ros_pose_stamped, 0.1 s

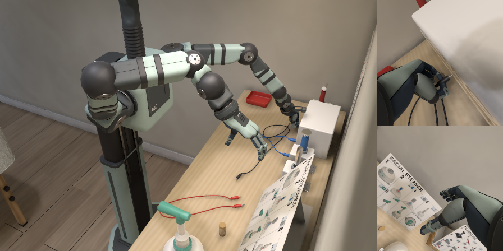R 529 -188 452, 0 0 -100, 100 0 0, 81, tips 13 -10 103, 18 89 104, 3 90 105, -11 90 102. L 552 516 34, 32 -15 -93, 1 -99 17, 2, tips 14 -28 91, 15 -47 92, 6 -38 52, -9 -37 47. Base. Camera 745 -863 1073, -39 69 -61, 88 47 -4
right_pose: {position: {x: 0.5291, y: -0.1877, z: 0.4516}, orientation: {x: -0.707, y: -0.707, z: 0.001, w: 0.000}}
right_gripper: {position: 0.0806}
right_thumb: {thumb_x: 0.0125, thumb_y: -0.0103, thumb_z: 0.1033}
right_index: {index_x: 0.0178, index_y: 0.0890, index_z: 0.1043}
right_middle: {middle_x: 0.0033, middle_y: 0.0896, middle_z: 0.1053}
right_ring: {ring_x: -0.0105, ring_y: 0.0899, ring_z: 0.1022}
left_pose: {position: {x: 0.5522, y: 0.5159, z: 0.0337}, orientation: {x: 0.983, y: 0.018, z: 0.164, w: 0.081}}
left_gripper: {position: 0.0018}
left_thumb: {thumb_x: 0.0139, thumb_y: -0.0280, thumb_z: 0.0907}
left_index: {index_x: 0.0154, index_y: -0.0465, index_z: 0.0923}
left_middle: {middle_x: 0.0057, middle_y: -0.0384, middle_z: 0.0521}
left_ring: {ring_x: -0.0091, ring_y: -0.0368, ring_z: 0.0467}
base: {forward: 0.0000, left: 0.0000, turn_left: 0.000}

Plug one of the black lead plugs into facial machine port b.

right_pose: {position: {x: 0.5295, y: -0.1876, z: 0.4514}, orientation: {x: -0.707, y: -0.707, z: 0.001, w: 0.000}}
left_pose: {position: {x: 0.5589, y: 0.5140, z: 0.0336}, orientation: {x: 0.983, y: 0.018, z: 0.164, w: 0.081}}
left_gripper: {position: 0.0001}
left_thumb: {thumb_x: 0.0159, thumb_y: -0.0430, thumb_z: 0.0817}
left_index: {index_x: 0.0194, index_y: -0.0305, index_z: 0.0803}
left_middle: {middle_x: 0.0057, middle_y: -0.0384, middle_z: 0.0514}
left_ring: {ring_x: -0.0091, ring_y: -0.0369, ring_z: 0.0459}
base: {forward: 0.0001, left: 0.0000, turn_left: 0.000}
